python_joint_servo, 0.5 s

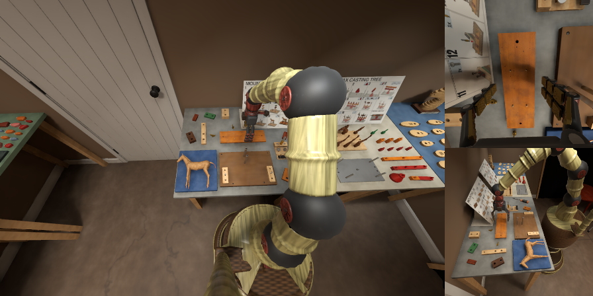R joints -4 16 27 91 0 45 -89, 607 38 67, 1 0 -100, -100 -4 -1, 106. Torso joints 175. Base. Head 0 58. Camera 46 192 802, 52 0 -85, 0 -100 0
arm.servo_j([-0.063, 0.286, 0.469, 1.588, 0.003, 0.790, -1.550])
arm.gripper.move(0.106)
torso.move(0.175)
base.move(0.000, 0.000, 0.000)
head.move(-0.003, 1.020)

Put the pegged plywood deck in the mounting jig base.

arm.servo_j([-0.063, 0.303, 0.482, 1.585, 0.003, 0.761, -1.548])
